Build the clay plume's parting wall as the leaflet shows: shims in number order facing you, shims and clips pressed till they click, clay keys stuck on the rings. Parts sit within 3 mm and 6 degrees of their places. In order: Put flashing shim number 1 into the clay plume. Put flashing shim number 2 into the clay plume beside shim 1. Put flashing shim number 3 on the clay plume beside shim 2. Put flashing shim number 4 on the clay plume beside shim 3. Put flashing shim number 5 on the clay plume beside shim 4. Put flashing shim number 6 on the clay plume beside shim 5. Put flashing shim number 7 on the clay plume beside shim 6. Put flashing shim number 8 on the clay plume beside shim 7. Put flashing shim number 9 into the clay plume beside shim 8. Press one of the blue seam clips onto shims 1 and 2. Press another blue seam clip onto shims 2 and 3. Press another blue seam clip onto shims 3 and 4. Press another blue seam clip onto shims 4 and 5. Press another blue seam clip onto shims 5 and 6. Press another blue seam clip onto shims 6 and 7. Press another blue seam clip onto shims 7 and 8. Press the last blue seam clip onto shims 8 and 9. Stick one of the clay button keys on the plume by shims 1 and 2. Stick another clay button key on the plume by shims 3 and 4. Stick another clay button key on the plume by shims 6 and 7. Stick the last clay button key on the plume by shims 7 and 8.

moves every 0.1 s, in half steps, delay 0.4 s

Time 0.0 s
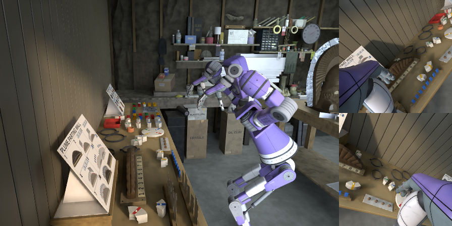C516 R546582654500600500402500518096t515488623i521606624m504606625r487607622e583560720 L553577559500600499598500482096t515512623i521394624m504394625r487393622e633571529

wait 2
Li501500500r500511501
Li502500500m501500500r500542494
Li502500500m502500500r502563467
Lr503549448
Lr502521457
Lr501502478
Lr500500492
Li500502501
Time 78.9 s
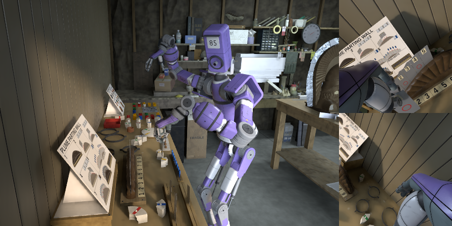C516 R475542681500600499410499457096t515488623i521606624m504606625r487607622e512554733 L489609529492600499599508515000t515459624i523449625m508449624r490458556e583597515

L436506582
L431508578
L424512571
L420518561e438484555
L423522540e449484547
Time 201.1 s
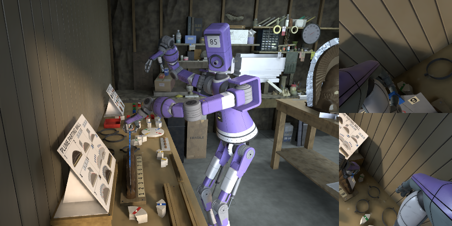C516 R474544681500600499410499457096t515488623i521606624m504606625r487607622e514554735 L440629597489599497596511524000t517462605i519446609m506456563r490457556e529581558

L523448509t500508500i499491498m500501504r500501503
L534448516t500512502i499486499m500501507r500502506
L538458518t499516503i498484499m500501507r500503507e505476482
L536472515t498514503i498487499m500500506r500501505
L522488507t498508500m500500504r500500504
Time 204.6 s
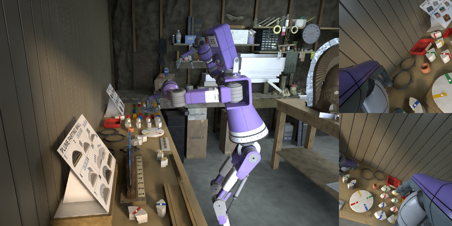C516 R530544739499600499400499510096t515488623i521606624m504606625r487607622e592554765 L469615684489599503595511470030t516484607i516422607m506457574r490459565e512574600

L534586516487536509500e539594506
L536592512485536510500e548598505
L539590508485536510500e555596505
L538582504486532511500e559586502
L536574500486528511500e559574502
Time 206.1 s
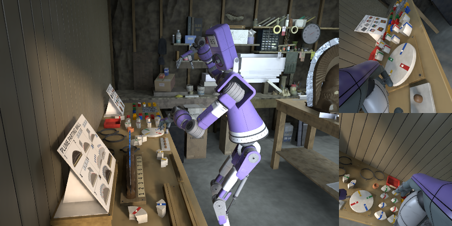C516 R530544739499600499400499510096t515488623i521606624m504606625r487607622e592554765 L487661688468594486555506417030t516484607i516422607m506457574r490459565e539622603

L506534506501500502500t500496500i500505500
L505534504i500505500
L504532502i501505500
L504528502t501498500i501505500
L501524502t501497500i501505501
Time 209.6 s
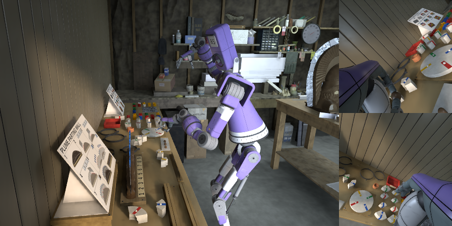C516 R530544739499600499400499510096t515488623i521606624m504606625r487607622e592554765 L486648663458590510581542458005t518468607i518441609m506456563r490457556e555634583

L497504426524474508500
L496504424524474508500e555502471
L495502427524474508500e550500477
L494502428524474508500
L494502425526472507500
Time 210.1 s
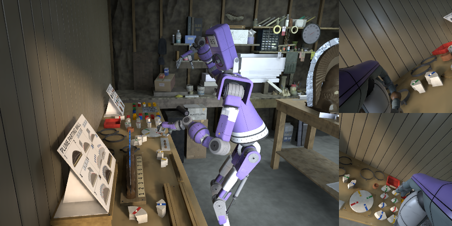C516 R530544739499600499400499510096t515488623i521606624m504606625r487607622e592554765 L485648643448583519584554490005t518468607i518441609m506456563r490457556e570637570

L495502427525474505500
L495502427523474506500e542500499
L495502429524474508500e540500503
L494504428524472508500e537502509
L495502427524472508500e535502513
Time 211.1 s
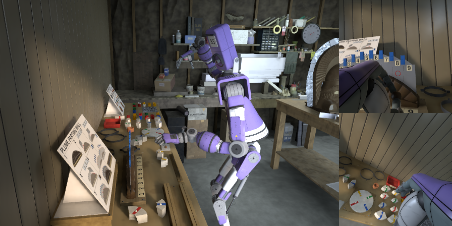C516 R530544739499600499400499510096t515488623i521606624m504606625r487607622e592554765 L481648602427564524564553556005t518468607i518441609m506456563r490457556e596637565

L495502427526472507500e505506518
L494502428525474505500t498497497m500499499e502504518
L494502428523474506500e498504518
L494500428524472508500e492506517
L495502429526474507500e487506513
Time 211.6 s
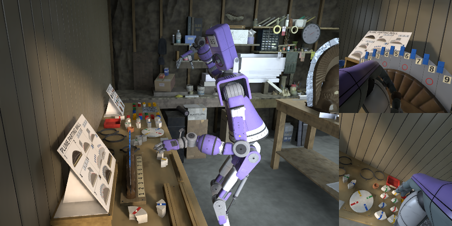C516 R530544739499600499400499510096t515488623i521606624m504606625r487607622e592554765 L479649582417553518544540580005t518468607i518441609m506456563r490457556e601638569

L495500429523474506500e483506511
L495500429523474506500e480504510
L493502431524474508500e475504509
L492502429526472507500e470502498
L490502430525474505500e467500490
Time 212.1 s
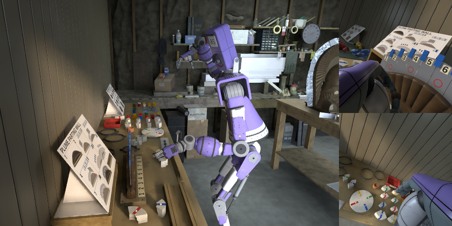C516 R530544739499600500400499510096t515488623i521606624m504606625r487607622e592554765 L477649561411544509520521596005t517468607i518441609m506455562r490457556e600639573

L483500430523474506500e459500496
L478500433523474506500e451500501
L468502435520478506500e443498496
L457502437517482504500e434492490
L446502447e431488485
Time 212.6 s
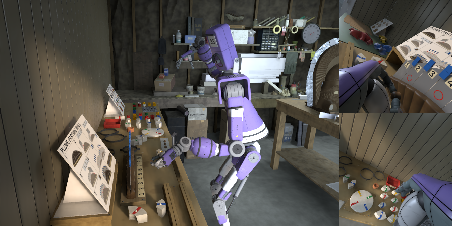C516 R530544739499600500400499510096t515488623i521606624m504606625r487607622e592554765 L475649541407537496495497600005t517468607i518441609m506455562r490457556e593640573

L442502459e437484484
L451504477e450486489
L465502490500500500500e463488495
L482502498
hold
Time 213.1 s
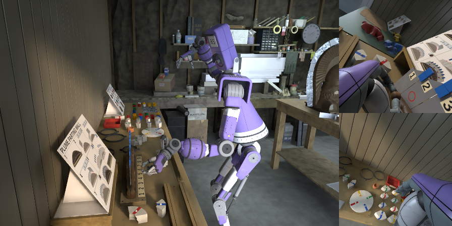C516 R530544739499600500400499510096t515488623i521606624m504606625r487607622e592554765 L463650524407535487480483596005t517468607i518441609m506455562r490457556e576638571

hold
hold
Re486510500 L495500496t501495497i502508496e495512496
L491500494e490510495
L490500492500498500500e488502496
L487494492t500495496
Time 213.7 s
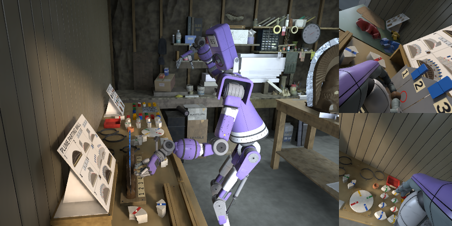C516 R530544739499600500400499510096t515488623i521606624m504606625r487607622e592554765 L457650522407535487480482596005t517468607i518441609m506455562r490457556e568636570

L488504496
L486502497
L489502498
L493500497
L494500499
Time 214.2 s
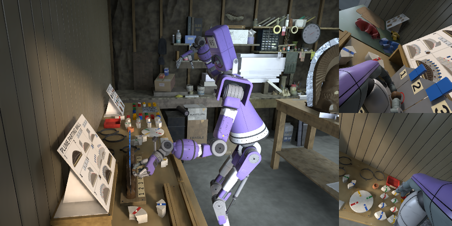C516 R530544739499600499400499510096t515488623i521606624m504606625r487607622e590555765 L454650520407535486479483596005t518468607i519441609m506455562r490457556e565636569

hold
hold
Lt500498499i500505498
L497500499t500500501i500501500
Lt500501500i500499500
Lt500502500i500498500
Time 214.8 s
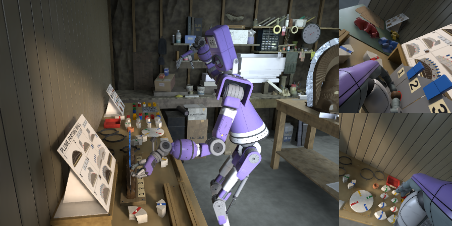C516 R530544739499600499400499510096t515488623i521606624m504606625r487607622e590555765 L453650520407535486479483596005t518468606i519441609m506455562r490457556e563636569

Lt500503500i500498500
Lt500503500i500497500
Lt500509501i499489500m500501504r500501504
L500500500t499513501i498485499m500502507r500502506
L516500502t499513501i498489499m500501508r500502507
L533500507t499510499i499497499m500500506r500501505
L553502516t500500499i500502500m500500505r500501504
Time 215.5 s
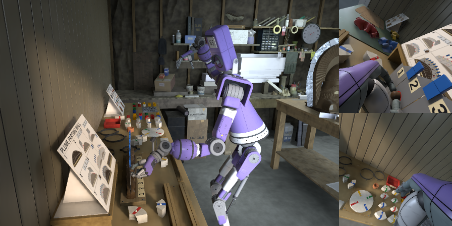C516 R530544739499600500400499510096t515488623i521606624m504606625r487607622e590555765 L452650520407535486479483596009t517470606i519438608m506455562r490457556e563636569

L564500525497502499500t500495499e568518506
L561500535492510498500e574514500
L550500544483518496500e572510496
L540500550477522494500e567504493
L532498553476524492500
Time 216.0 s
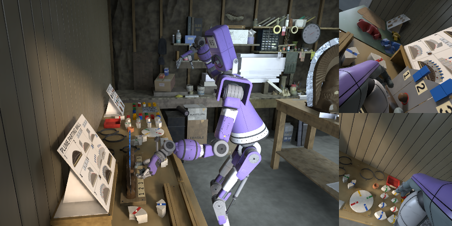C516 R530544739499600500400499510096t515488623i521606624m504606625r487607622e590555765 L459650521407535486479483596028t516484607i517426607m506457572r490460565e570638570

L524496556477526494500
L519500559475526495500
L513498561475526495500e536492486
L510498560476526492500
L508498559476526492500
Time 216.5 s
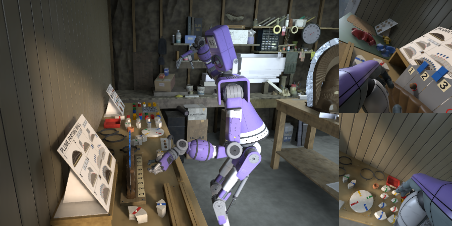C516 R530544739499600499400499510096t515488623i521606624m504606625r487607622e590555765 L472650534408538495494499600023t516479606i517427608m506457574r490460566e589640569

L506498561477526494500
L507496562475526495500
L507496562477526494500e511488474
L506496561477526494500
L506498561476528492500
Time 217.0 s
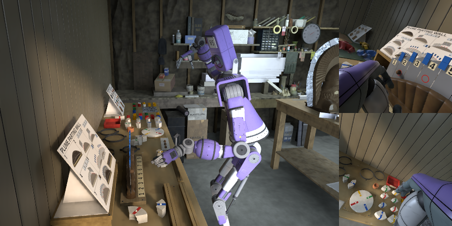C516 R530544739499600499400499510096t515488623i521606624m504606625r487607622e590555765 L476649549410544507517520597023t516479606i517427608m506457574r490460566e598638565

L506498561476526492500
L507496562477526494500
L507496562477526494500e488486467
L505496563474526493500
L506496561474526493500
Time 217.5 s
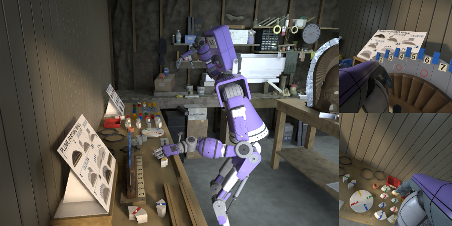C516 R530544739499600500400499510096t515488623i521606624m504606625r487607622e590555765 L479649568417554518544541580023t516479606i517427608m506457574r490460566e601636560

L505494563476528492500
L507496562476526492500
L505496563477526494500e464484473
L505498563477526494500
L506496561476526492500
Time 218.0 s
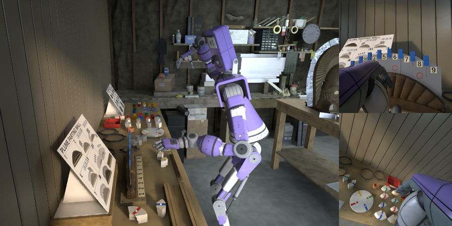C516 R530544739499600500400499510096t515488623i521606624m504606625r487607622e590555765 L481648586426564523563554555023t516479606i517427608m506457574r490460566e598633553

L507496562476526492500
L505496563476526492500
L505496563476526492500
L505496563476528492500e441492498
L505496563476526492500e440492503
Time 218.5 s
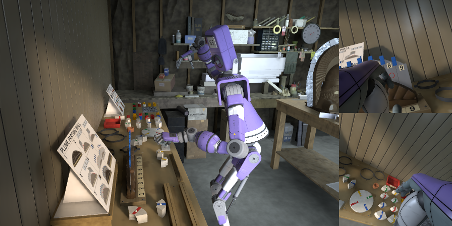C516 R530544739499600500400499510096t515488623i521606624m504606625r487607622e590555765 L483647604437574523577559525023t516479606i517427608m506457574r490460566e588629547

L505496563476526492500e441494512
L506496565476526492500e443494518
L506498565476526492500e441496524
L505496563478526493500
L505496563478526493500
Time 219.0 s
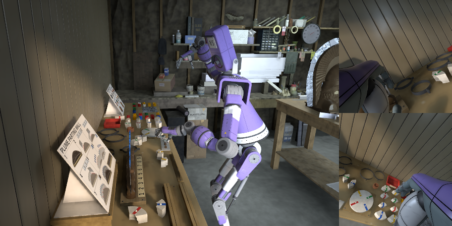C516 R530544739499600500400499510096t515488623i521606624m504606625r487607622e590555765 L485647621447583518583555491023t516479606i517427608m506457574r490460566e573628548

L506494565476526492500
L506496565474526493500
L505498563476526492500
L505500566476526492500
L505504566476524492500e443484556
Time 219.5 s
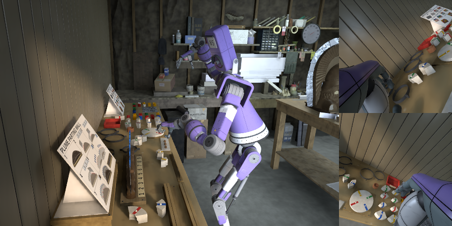C516 R530544739499600500400499510096t515488623i521606624m504606625r487607622e590555765 L487646639457590510580543459023t516479606i517427608m506457574r490460566e558627555

L505510563476524492500
L505518559476526492500
L504528557478524493500
L500546552484518494500
L497562547489514498500
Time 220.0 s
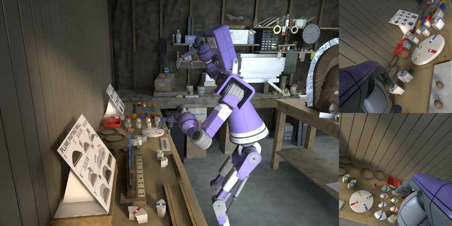C516 R530544739499600500400499510096t515488623i521606624m504606625r487607622e590555765 L489647657464593497569525432023t516479606i517427608m506457574r490460566e542624570

L497568533
L498566518500502500500
L495556508
L497540502e507504503
L499522498
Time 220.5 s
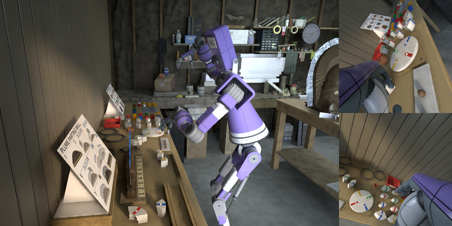C516 R530544739499600500400499510096t515488623i521606624m504606625r487607622e590555765 L489657671468594486555507417023t516479606i517427608m506457574r490460566e535623585

hold
hold
hold
L504508509i500503500
L508518516499498498500t500498500i500505500
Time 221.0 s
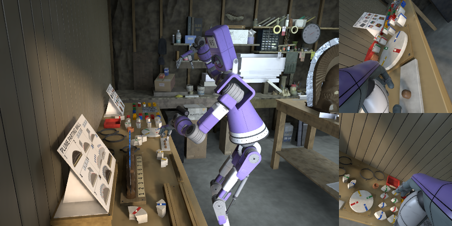C516 R530544739499600500400499510096t515488623i521606624m504606625r487607622e590555765 L489670674468594486554506416023t516479606i517427608m506457574r490460566e538625588

L507522515i500505500
L504520507t501497500i501505500
L501516502t501496500i501505500
L500510500i501505500
Lt500497500i500505500
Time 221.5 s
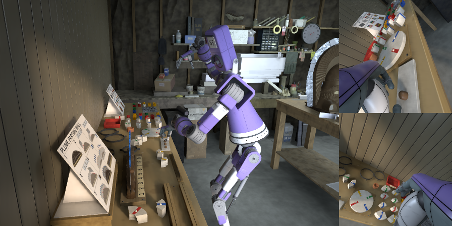C516 R530544739499600500400499510096t515488623i521606624m504606625r487607622e590555765 L489672675468594486555506417020t516479606i517430608m506457574r490460566e539626590

Lt500497500i500505500
Lt500496500i500505500
Lt501496500i501505500
Lt501496500i500499500
Lt500499500i500502499
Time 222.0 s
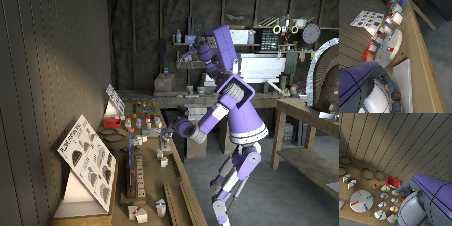C516 R530544739499600500400499510096t515488623i521606624m504606625r487607622e590555765 L490676676469594486555506417012t517474606i518438608m506457574r490460566e540627591

Lt500498498i501504497m500500498r500499498
Lt500497498i501507497m500500497r500500497
Lm500500497
Lt500496498m500500497r500500497
Li501507497m500500497r500500497
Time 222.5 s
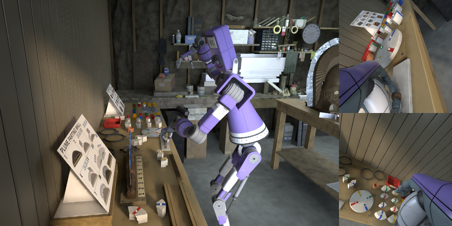C516 R530544739499600500400499510096t515488623i521606624m504606625r487607622e590555765 L490676676469594486555506417006t518469607i518440608m506457574r490460566e540627591

Lm500500497
L500498500i501507497m500500497r500499497
L500488500
L498472501503498501500m500500497r500499497
L499456498507494503500
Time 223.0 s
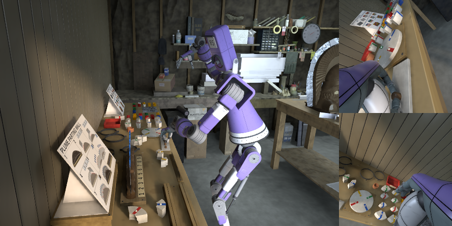C516 R530544739499600500400499510096t515488623i521606624m504606625r487607622e590555765 L490676676469594486555506417004t518468606i518441608m507457569r490460561e540627591

L500446493510490505500
L499440487516482506500m500499498r500499499
L500440481522476507500
L497446473523474509500e518512472
L496452464523476509500
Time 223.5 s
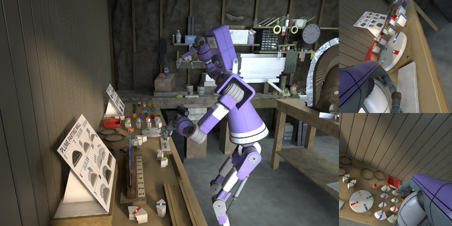C516 R530544739499600499400499510096t515488623i521606624m504606625r487607622e590555765 L490670676468594487557508418004t518468607i518441608m507457565r490459557e539626590

L495456456524476511500
L493464449524474511500
L493474445523474509500
L492480441523474509500
L493486438524474511500e543510456
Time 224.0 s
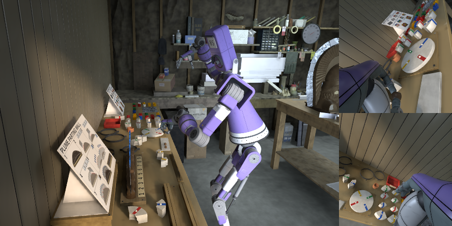C516 R530544739499600499400499510096t515488623i521606624m504606625r487607622e590555765 L489654670463593499571528435005t518468607i518441608m507456563r490458556e544629583

L493492438524474511500
L493496438523476509500
L493498438523476509500
L493498438524474511500
L492498436524474511500e546506475
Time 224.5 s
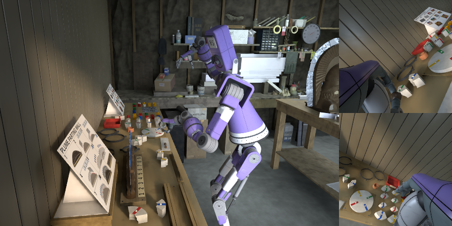C516 R530544739499600499400499510096t515488623i521606624m504606625r487607622e590555765 L487647655453588509580547463005t518468606i518441608m507456563r490458556e554633571

L492498436524474511500e541502476
L491498439523474509500
L491498439523474509500
L491498439524474511500
L493498438524474511500
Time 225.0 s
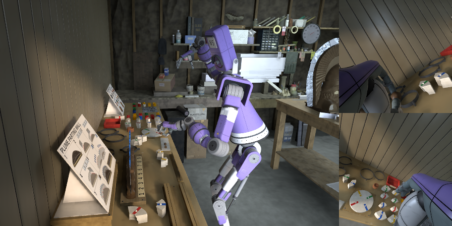C516 R530544739499600499400499510096t515488623i521606624m504606625r487607622e590555765 L484645638443580516581559494005t518468606i518441609m507456563r490458556e568635562

L493498438523474509500
L492496441523476509500e527502497
L491498439524474511500e522500498
L491498439524474511500
L492496441524474508500
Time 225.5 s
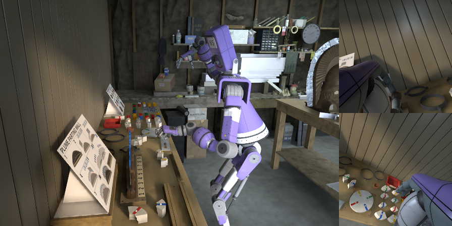C516 R530544739499600499400499510096t515488623i521606624m504606625r487607622e590555765 L482644620431570518572564527005t518468606i518441609m507456563r490458556e579636559

L492498441524474508500
L491498439523474509500
L491498439523474509500e511504510
L492496441523474509500t499498498m500499500r500499499e505504508
L492498441523474509500e505506511
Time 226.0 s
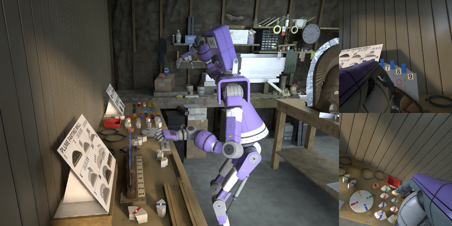C516 R530544739499600499400499510096t515488623i521606624m504606625r487607622e590555765 L479643603421560516557559557005t518468606i518441609m507456563r490458556e586636559

L492498441523474509500
L491496442524474511500
L491496439524474511500
L491496442523476509500
L490496440524474508500e487504513
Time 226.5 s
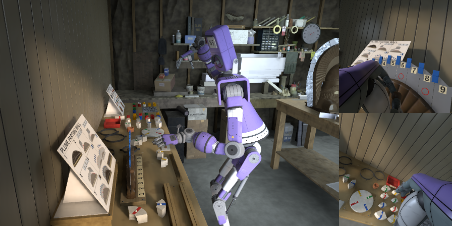C516 R530544739499600500400499510096t515488623i521606624m504606625r487607622e590555765 L477642588414551509537549579005t518468606i518441609m507455563r490457556e589638562

L488496441524474508500e480504513
L483496444523474509500e475506516
L479498445523474509500
L473498444523474509500
L467498450523476509500
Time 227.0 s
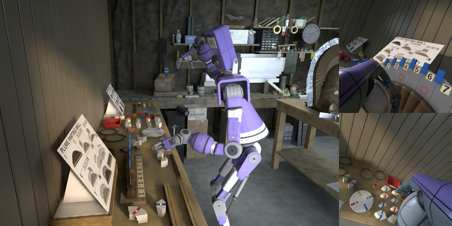C516 R530544739499600500400499510096t515488623i521606624m504606625r487607622e590555765 L474640569409541497510529595005t518468607i518441608m507455563r490457555e588639566

L460498452520478509500
L448500457512486504500
L443502463e444484491
L451502477
L464500488
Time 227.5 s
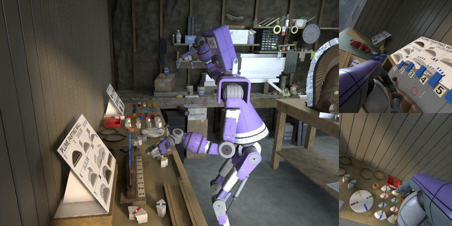C516 R530544739499600500400499510096t515488623i521606624m504606625r487607622e590555765 L467639553408535484485507599005t518468607i518441608m507455563r490457555e579641572

L481500496
hold
hold
hold
L494502499t499497498i502509495
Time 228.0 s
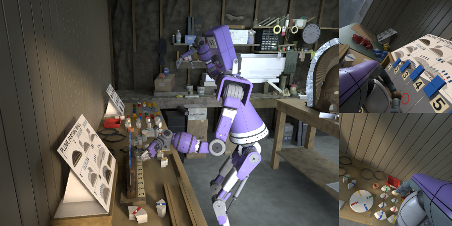C516 R530544739499600500400499510096t515488623i521606624m504606625r487607622e590555765 L454640545408534480479501598005t518468606i518441608m507455563r490457555e565637572

L491504497t499496498
L488502496t499496497
L487502494
L487500494
L488500496
L490500499
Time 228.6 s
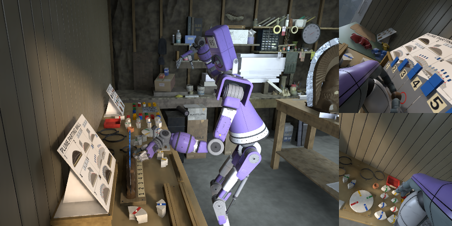C516 R530544739499600500400499510096t515488623i521606624m504606625r487607622e590555765 L452640544408534480479501598005t517468607i518441608m507455563r490457555e564637572

L493500500
L493500500
hold
hold
Lt500498499i501505498
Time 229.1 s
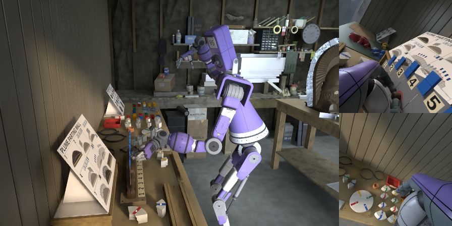C516 R530544739499600500400499510096t515488623i521606624m504606625r487607622e590555765 L449641543408534480479501598005t517468606i519441608m507455563r490457555e561636573

L496500500t500500501i500501500
Lt500501500i500499500
Lt500502500i500498500
Lt500503500i500498500
Lt500504500i500498500
Lt500508501i499490500m500501504r500502504
L502500499t500511500i498486499m500500506r500503506
L516500502t500512501i498488499m500500506r500502507
L535502506t500507500i499497500m500500506r500501506
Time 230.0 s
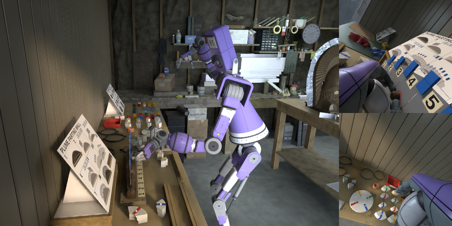C516 R530544739499600500400499510096t515488623i521606624m504606625r487607622e590555765 L449641543408534480479501598008t516470606i519439608m507455563r490457555e561636573

L553500516497502499500t500499499m500501505e551514491
L563500524494504499500t500496499i500502500r500500503e562514489
L557502530488512496500t500496500m500501502
L545502533480522491500i500501500
L538502537475526490500
